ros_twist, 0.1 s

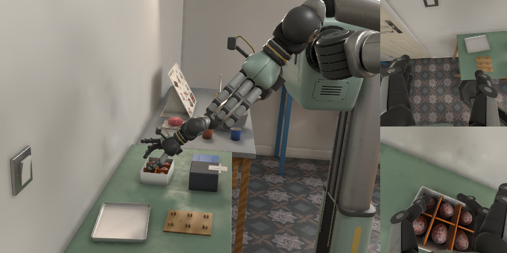R 581 -272 74, 76 0 -65, 23 -93 28, 55, tips 0 -37 145, 23 102 129, 0 35 146, -23 102 129. L 379 437 496, 60 -5 -80, -22 -97 -11, 126, tips 0 76 145, 23 -74 147, 0 -74 147, -23 -74 147. Base. Camera 492 1367 754, -4 -95 -31, -100 3 5

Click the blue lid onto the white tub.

right_twist: {linear: {x: 0.003, y: -0.003, z: -0.029}, angular: {x: 0.00, y: 0.00, z: 0.00}}
right_gripper: {position: 0.056}
right_thumb: {thumb_x: 0.000, thumb_y: 0.000, thumb_z: 0.000}
right_index: {index_x: 0.000, index_y: 0.000, index_z: 0.000}
right_middle: {middle_x: 0.000, middle_y: 0.000, middle_z: 0.000}
right_ring: {ring_x: 0.000, ring_y: 0.000, ring_z: 0.000}
left_twist: {linear: {x: 0.000, y: 0.000, z: 0.000}, angular: {x: 0.00, y: 0.00, z: 0.00}}
left_gripper: {position: 0.126}
left_thumb: {thumb_x: 0.000, thumb_y: 0.000, thumb_z: 0.000}
left_index: {index_x: 0.000, index_y: 0.000, index_z: 0.000}
left_middle: {middle_x: 0.000, middle_y: 0.000, middle_z: 0.000}
left_ring: {ring_x: 0.000, ring_y: 0.000, ring_z: 0.000}
cmd_vel: {linear: {x: 0.000, y: 0.000}, angular: {z: 0.00}}
